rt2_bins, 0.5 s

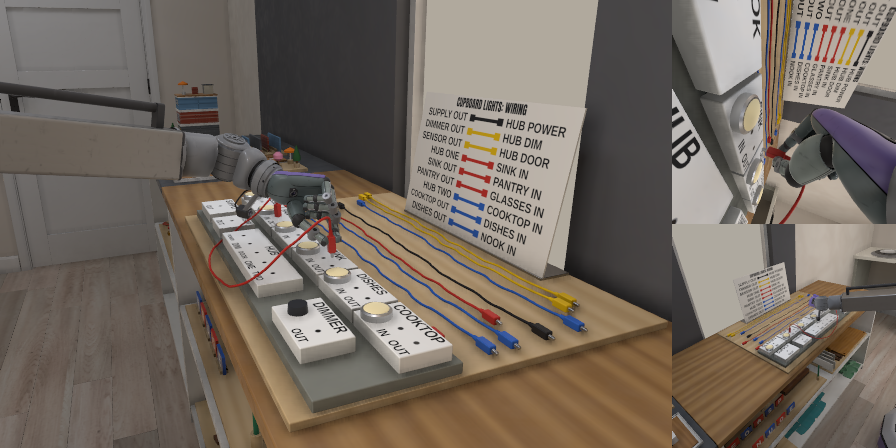R 846 -78 937, -12 -85 -51, 98 -17 5, 0, tips 16 41 121, 16 62 122, 7 32 70, -8 29 64, -17 31 56. Base. Camera 430 -766 1212, 51 81 -30, 85 -53 -1

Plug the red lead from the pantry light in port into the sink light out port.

0 128 128 118 128 128 128 255 128 128 128 129 127 128 128 128 128 128 128 128 128 128 128 128 128 128
